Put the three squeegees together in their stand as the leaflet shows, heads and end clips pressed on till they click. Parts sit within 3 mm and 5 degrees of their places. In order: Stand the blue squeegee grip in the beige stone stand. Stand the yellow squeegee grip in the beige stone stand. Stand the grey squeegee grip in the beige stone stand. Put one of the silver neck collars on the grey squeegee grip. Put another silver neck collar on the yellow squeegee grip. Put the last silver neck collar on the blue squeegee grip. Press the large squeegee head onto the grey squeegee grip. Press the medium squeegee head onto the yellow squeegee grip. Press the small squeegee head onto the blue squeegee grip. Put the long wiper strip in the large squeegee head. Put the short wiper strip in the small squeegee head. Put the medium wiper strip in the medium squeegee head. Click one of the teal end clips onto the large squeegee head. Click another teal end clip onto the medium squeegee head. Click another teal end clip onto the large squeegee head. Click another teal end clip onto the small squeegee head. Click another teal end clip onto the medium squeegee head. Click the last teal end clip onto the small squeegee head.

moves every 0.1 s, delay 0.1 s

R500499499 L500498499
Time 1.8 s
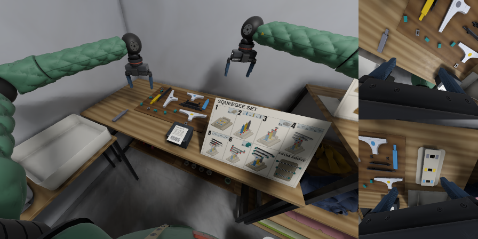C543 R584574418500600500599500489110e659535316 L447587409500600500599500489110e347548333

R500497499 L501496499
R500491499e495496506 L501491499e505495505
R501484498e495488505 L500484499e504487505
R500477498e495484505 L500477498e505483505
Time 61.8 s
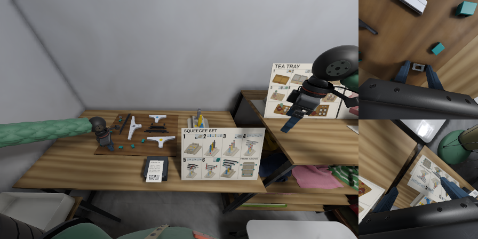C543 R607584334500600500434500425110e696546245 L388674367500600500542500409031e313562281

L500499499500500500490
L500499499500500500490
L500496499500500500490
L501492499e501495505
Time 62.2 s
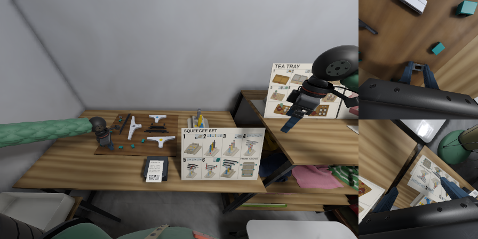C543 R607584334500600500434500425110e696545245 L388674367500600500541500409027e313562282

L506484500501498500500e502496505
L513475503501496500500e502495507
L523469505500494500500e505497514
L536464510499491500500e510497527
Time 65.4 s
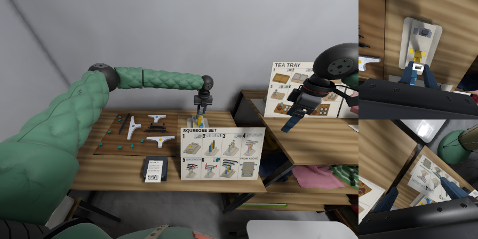C543 R606583333500600500434500425110e694545244 L539635408500600500600500498027e419555371

hold
hold
L498498499
L497498499
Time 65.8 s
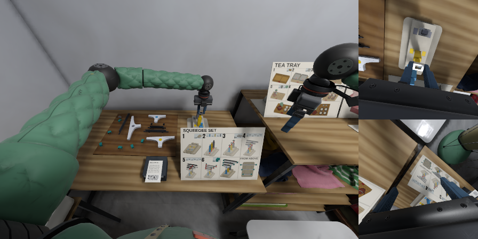C543 R606583333499600500434500425110e694545244 L539635408500600500600500498027e419555371

L497499499
hold
hold
L499498499
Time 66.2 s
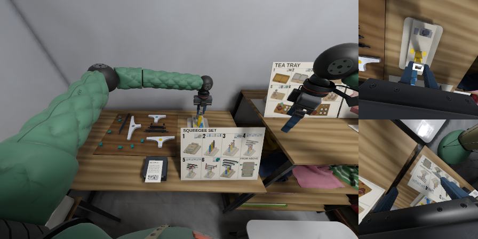C543 R606583333499600500434500425110e694545244 L538635408500600500600500498027e419555371

hold
L498500499
L498502499
L499502499
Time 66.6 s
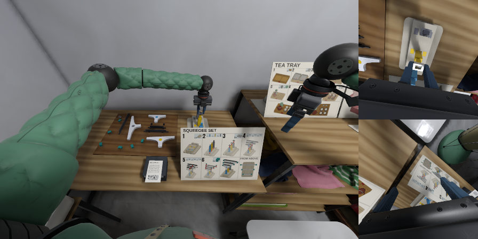C543 R606583333499600500434500425110e694545244 L538635408500600500600500498027e419556371

L499502499
L499503499
L499504499
L499503499
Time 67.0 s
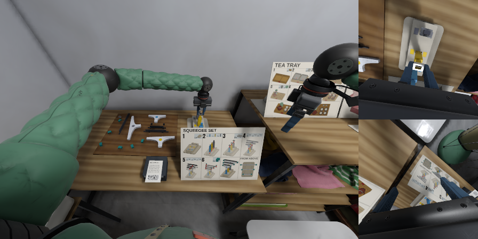C543 R606583333499600500434500425110e694545244 L538637408500600500600500498027e419557371

L498503499
L498503499e507503501
L499504499
L499503499
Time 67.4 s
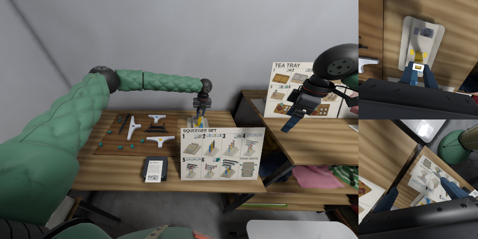C543 R606584333499600500434500425110e694545244 L538640408500600500600500498027e419558371

L499504499
L499503499
L499504499
L499504499
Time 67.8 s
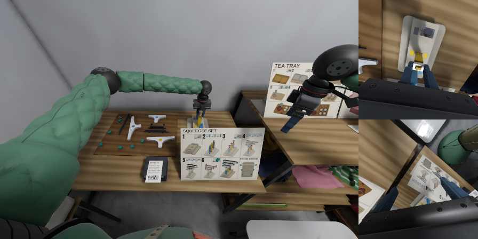C543 R606584333499600500434500425110e694545244 L538642408500600500600500498027e419559371

L499503499
L499503499
L499503499
hold
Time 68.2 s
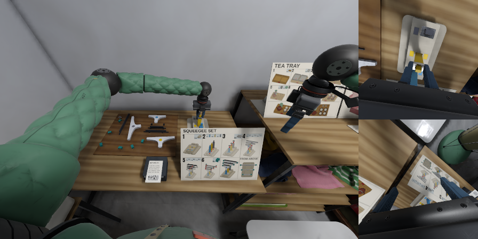C543 R606584333499600500434500425110e694545244 L538644408500600500600500498027e419560371

L499500499
L499499499
hold
L499499499500500500514
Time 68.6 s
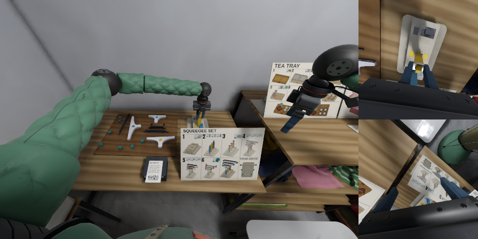C543 R606584333499600500434500425110e694545244 L538645408500600500600500498027e419561371

hold
hold
hold
L499497499
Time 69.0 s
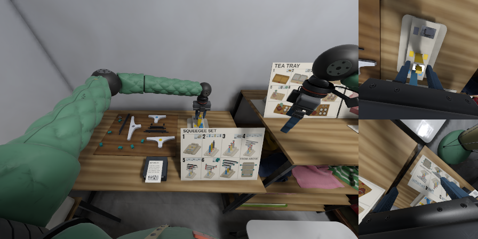C543 R606584333499600500434500425110e694545244 L538645408500600500600500498041e419561371

L499493499
L498488499500501500500
L495477499500504500500
L490466501500508500500e496484500
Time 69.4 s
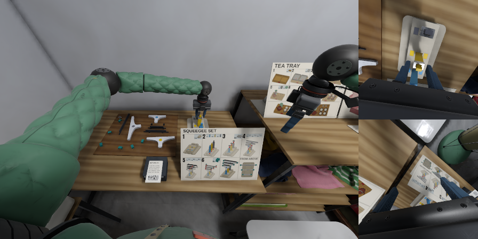C543 R606584333499600500434500425110e694545244 L538642408500600500600500497041e419560371

L479458503500514500500e488478498
L469456505500518500500
L456462508500521500500
L445472510500523500500e460490489
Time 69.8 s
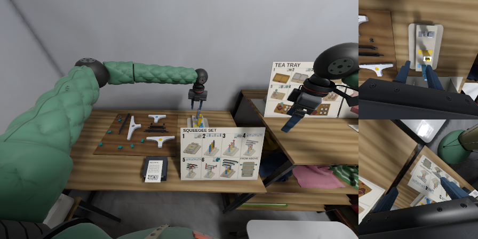C543 R606583333499600500434500425110e694545244 L528624410500600500597500475041e410550369

L437483512500524500500e455495486
L435492512500523500500e457502485
L432500513500524501500e457505483
L433504513500524501500e460505482
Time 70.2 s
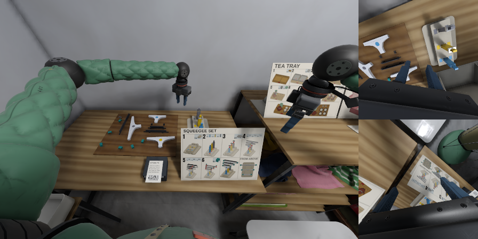C543 R606584333499600500434500425110e695545244 L502619415500600500582500443041e390548363

L434508512500524500500e460508480
L435509512500523500500e463511480
L433512512500524500500e466509480
L435515511500524500500
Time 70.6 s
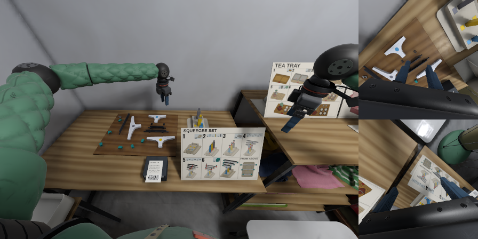C543 R607584333499600500434500425110e695546244 L473623421500600500557500418041e370549353

L436517512500523500500
L435518512500523501500e474512481
L436518512500524501500e477510482
L437519512500524500500e480509483
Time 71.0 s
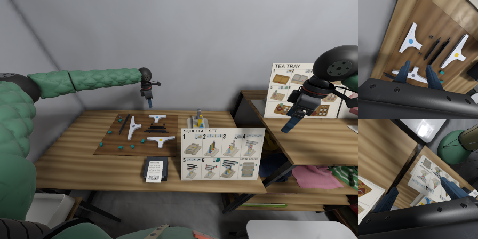C543 R607585333499600500434500425110e695546244 L446632427500600500525500403041e356554343

L435523512500524500500e482511484
L438521512501523500500e486510487
L437523511501523500500e487511487
L438524511501524500500e490512490
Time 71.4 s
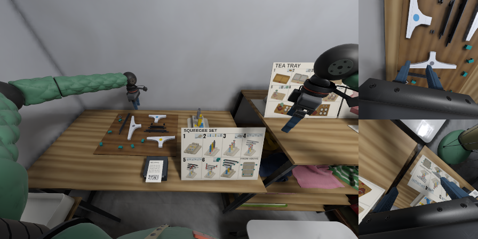C543 R607584333499600500434500425110e695545244 L419640432500600500490500401041e346556334

L440525511501524500500e493512492
L440527511500523500500e496516495
L442527511500523500500e498514496
L448530509501522501500e502515501
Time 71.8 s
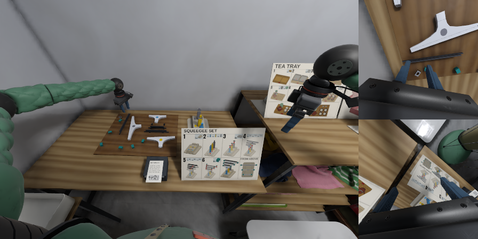C543 R607584333500600500434500425110e696545244 L393652438501600499456500410041e341561328

L457527508501518501500e504515503
L469523505501513500500e506514506
L481517502501508500500e506512506
L491509501501504501500e507506507
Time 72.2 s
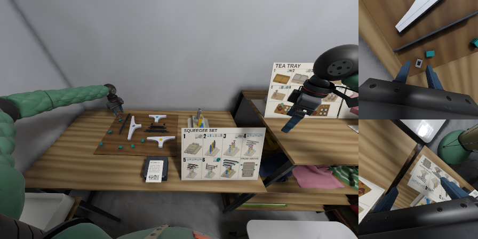C543 R607584333500600500434500425110e696546244 L377664441501600500436500423041e340566326

L498504499500502501500
hold
hold
hold
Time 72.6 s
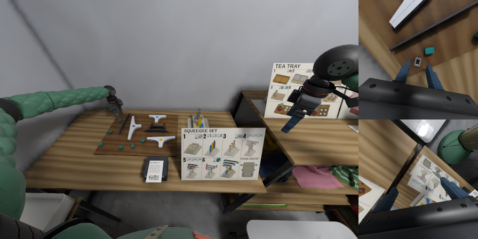C543 R607584333500600500434500425110e696545244 L375666441500600500434500425041e340567327

hold
hold
L502498499
hold
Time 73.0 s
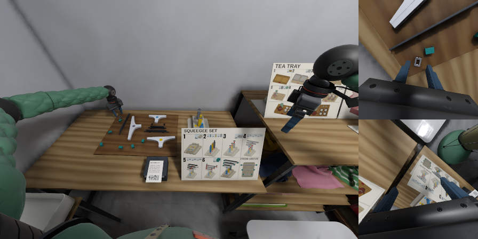C543 R607584333500600500434500425110e696545244 L375666441500600500434500425041e340567327

L502498500
hold
hold
hold
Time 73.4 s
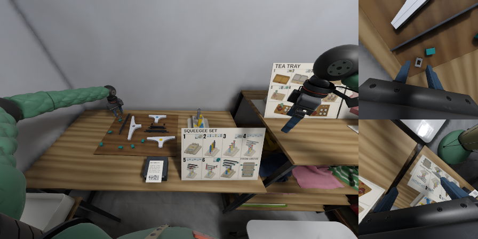C543 R607584333500600500434500425110e696545244 L376666441500600500434500425041e341567327

L500501498500500500492
L500503499
L500507499501499500500
L500510500
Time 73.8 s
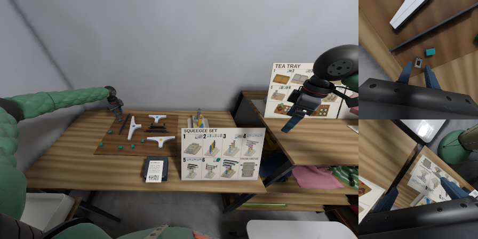C543 R607584333500600500434500425110e696545244 L376667442500600500434500425033e341568327

L499512499500499500500
L500511500
L500508499500499500500
L500504499
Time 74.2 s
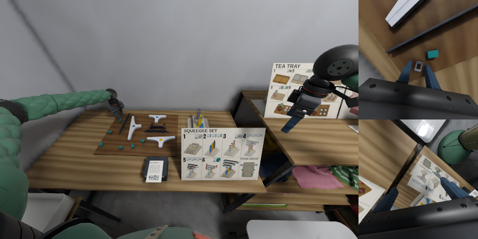C543 R607584333500600500434500425110e696545244 L376673442500600500435500424033e342570328

L499501499
hold
hold
L500498499500500500467
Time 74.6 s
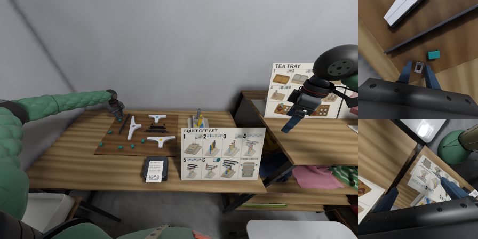C543 R607584333500600500434500425110e696545244 L376674442500600500435500424033e342571328

hold
hold
hold
hold
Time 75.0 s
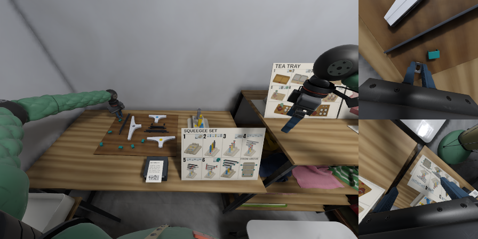C543 R607584333500600500434500425110e696545244 L376674442500600500435500424018e342571328

L500494499
L502487498
L507476497500498500500e502490503
L514467495500497500500
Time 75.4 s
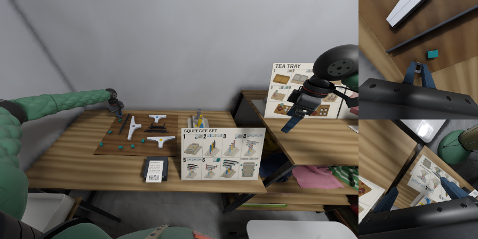C543 R607584333500600500434500425110e696545244 L376671441500600500436500424018e342570328

L525459491500496500500
L536457487500494500500
L546460484500493500500
L554466482499493500500e507488509
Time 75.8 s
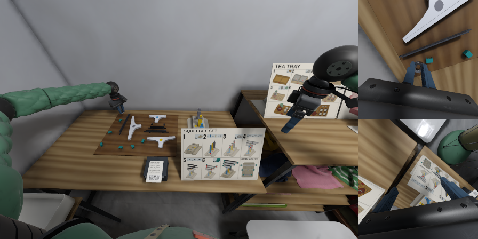C543 R607584333500600500434500425110e696546244 L388655438500600501442501419018e339564326

Re499499507 L558472481499493500500e510489514
L561476480499493499500e514492516
L564478479500493499500e516493518
L564482477500493500500e518497519
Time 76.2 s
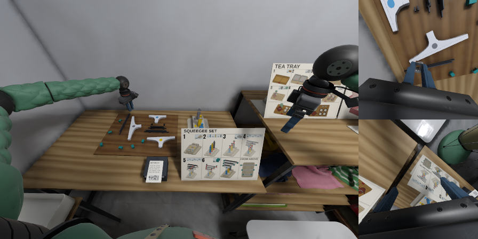C543 R607584333500600500434500425110e696545244 L413644429500600500451500413018e341559328

L563483478499493500500e521497522
L563484479499493499500e525495525
L565488478500493499500
L565487478500492500500
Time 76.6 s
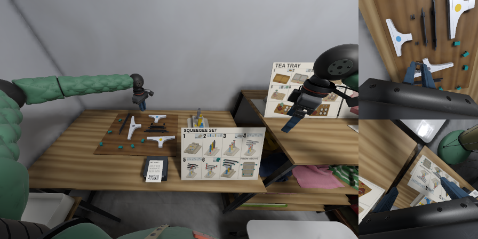C543 R607583333500600500434500425110e695545244 L440636421500600500460500408018e347555335

L564489478500492500500e533499528
L563489478500493499500e537497529
L563490478500493499500e538497528
L564492478500493500500
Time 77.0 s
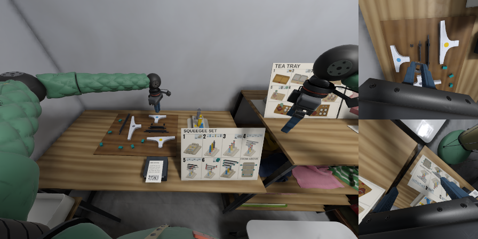C543 R607584333499600500434500425110e695545244 L468633411500600500471500404018e359554345

L564493478500493500500
L564494478499493499500e546502527
L563495478500493499500e549502526
L563495478500493500500e553502525
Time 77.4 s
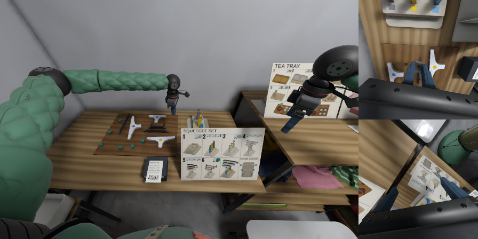C543 R607585333499600500434500425110e695546244 L496631402500600500481500402018e376554356

L563497478500493500500e554503523
L563498479500493499500e556505521
L558502480500493499500e554508517
L550507482500494499500e549508514
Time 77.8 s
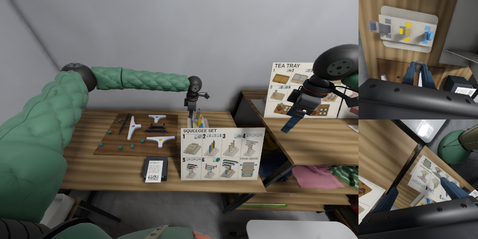C543 R606584333499600500434500425110e694545244 L523630393500600500492500400018e398554366

L536510486500496499500e539510510
Re499503506 L525509490500497500500e529511506
L512508495
L504505498
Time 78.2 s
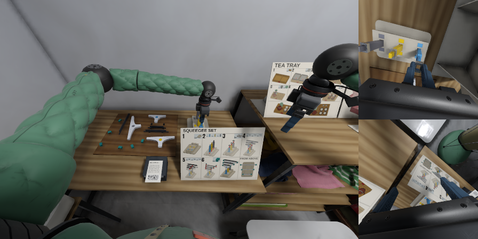C543 R606584333499600500434500425110e694546244 L538634388500600500498500400018e413557370

hold
hold
hold
hold
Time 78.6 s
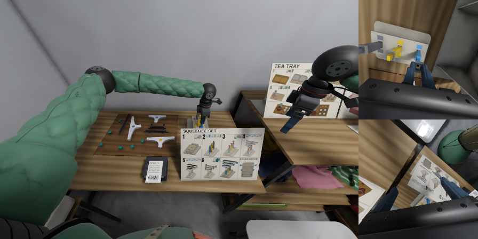C543 R606585333499600500434500425110e694546244 L538636388500600500498500400018e415558370

hold
hold
L498499499
L497499499
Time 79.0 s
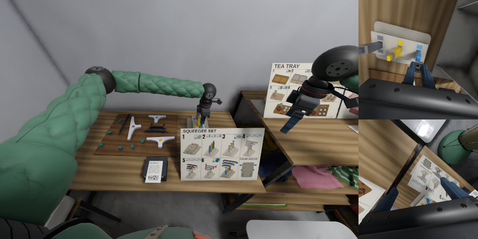C543 R606585333499600500434500425110e694546244 L538636388500600500498500400018e415558370

hold
L498498499
hold
hold
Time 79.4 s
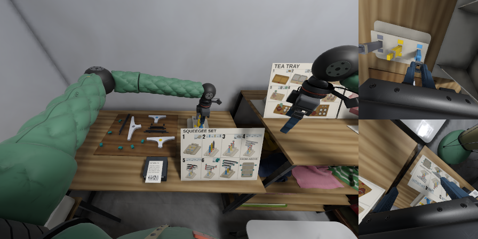C543 R606585333499600500434500425110e694546244 L538636388500600500498500400018e415558370

hold
hold
hold
hold
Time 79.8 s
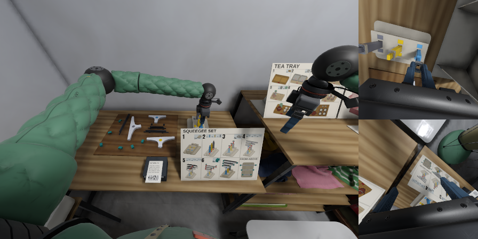C543 R606585333499600500434500425110e694546244 L538636388500600500498500400018e414558370

hold
L499499499
L499501499
L500502499
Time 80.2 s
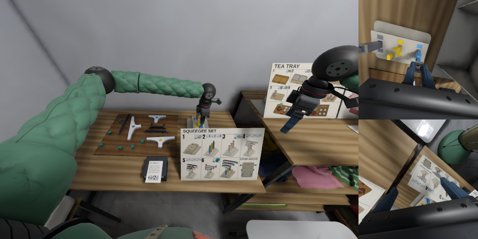C543 R606585333499600500434500425110e694546244 L538636388500600500498500400018e414558370

L500502499
L500502498
L499503498
L499503499
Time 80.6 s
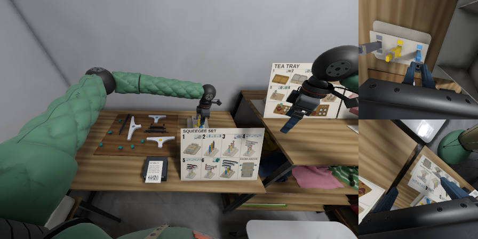C543 R606585333499600500434500425110e694546244 L538638388500600500498500400018e415559370

L499504499
L499504499
L499504499
L499504499
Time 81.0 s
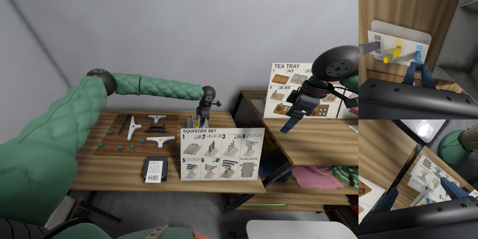C543 R606585333499600500434500425110e694546244 L538640388500600500498500400018e415560370

L499504499
L499504499
L499503499
L499503499
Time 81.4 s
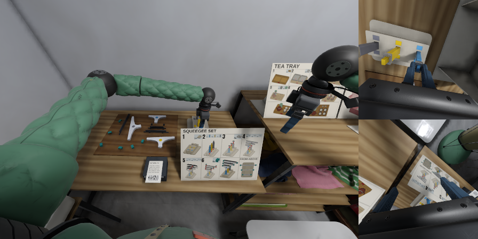C543 R606585333499600500434500425110e694546244 L538643388500600500498500400018e415562370

L499503499
L499504499
L499504499
L499503499
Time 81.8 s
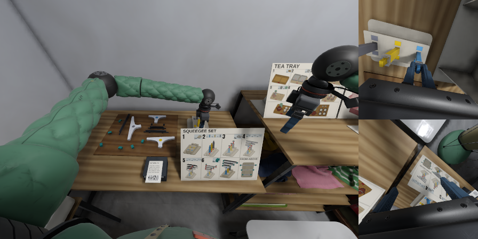C543 R606585333499600500434500425110e694546244 L538645388500600500498500400018e416563370

hold
hold
L498499499500500500524
hold
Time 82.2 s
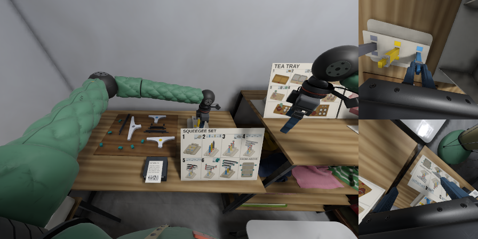C543 R606585333499600500434500425110e694546244 L538645388500600500498500400018e416564370

hold
hold
L499497499
L499493499501499500500
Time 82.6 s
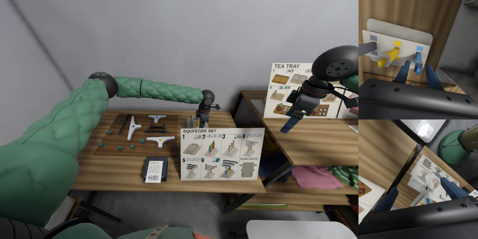C543 R606585333499600500434500425110e694546244 L538646388500600500498500400042e415564370

L497486500500496500500e503494501
Re499498504 L493477500500491502500e502488502
L485470502500484504500e497484500
L474467503499475505500e490483499
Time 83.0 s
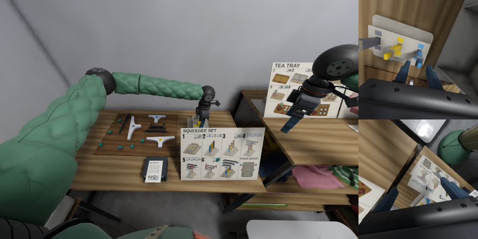C543 R606584333499600500434500425110e694545244 L536638388498600500507500400042e415559370

L462470506497467507500e483485496
L452479507496462508500e476489494
L446488508495460508500e471495492
L443497508493460508500e467501490
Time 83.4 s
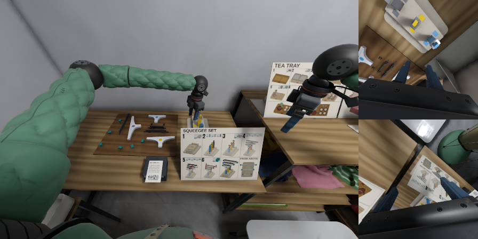C543 R606584333499600500434500425110e694545244 L519628391489599492555500416042e405552368

L442503508492459507500e464508488
Re500497502 L442507509491458506500e462511486
L443510508491458504500e461513484
Re499505506 L445512508490459503500e460515481
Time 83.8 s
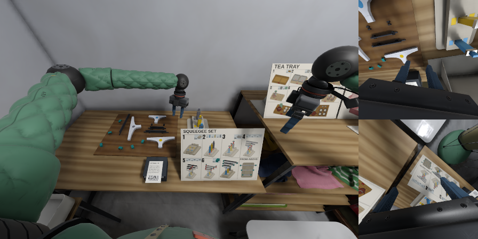C543 R606585333499600500434500425110e695544244 L496631395491596474593499463042e388553362

L445512509490459501500e460515479
L448515509490460499500e458517475
L448517510490459498500e456519471
L449517510491459497500e459519470
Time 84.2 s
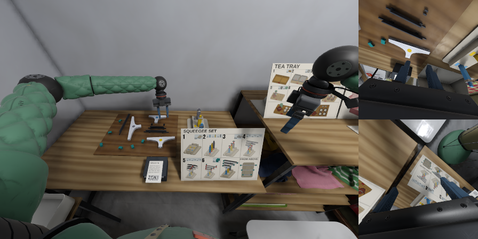C543 R607585333499600500434500425110e695546244 L473637399511591459597499524042e368559351

L451518511492459495500e459517467
L451518513492459494500
L451521513493459493500
L452520514495459492500
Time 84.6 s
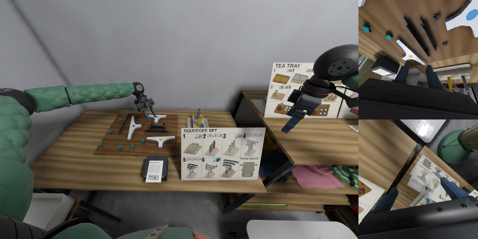C543 R607584333499600500434500425110e695545244 L453645405542584464565500576042e349564336

L452522515496459491500e466513459
L454525515498461490500e472512463
L460526514499465491500
L468525511500471493500
